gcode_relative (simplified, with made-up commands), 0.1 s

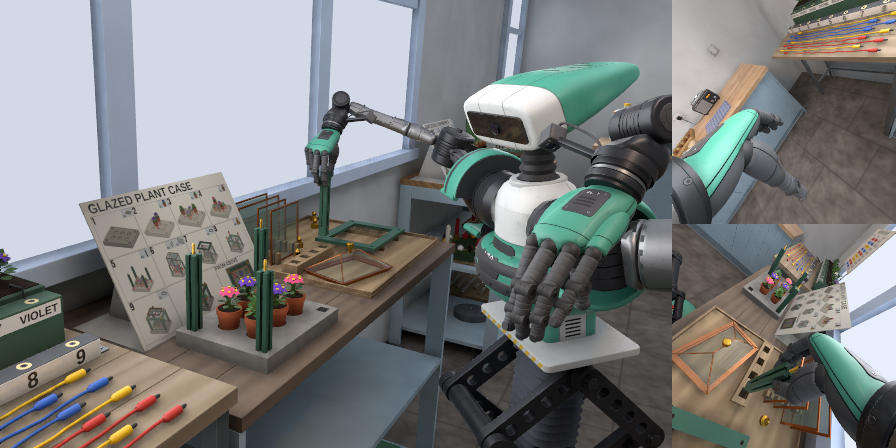R 352 -567 227, 0 0 -100, 61 79 0, 17, tips 15 30 124, 24 61 126, 6 62 126, -10 42 57, -22 41 51. L 299 484 302, 0 1 -100, -91 -42 0, 96, tips 15 12 123, 21 -106 124, 4 -106 125, -13 -107 122, -28 -104 102. Base. Camera 648 1028 550, -20 -94 -26, -98 19 5

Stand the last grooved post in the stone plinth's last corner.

T1 G91 G1 X3.5 Y20.4 Z2.4 A0.0 B0.0 C0.0 S1.9
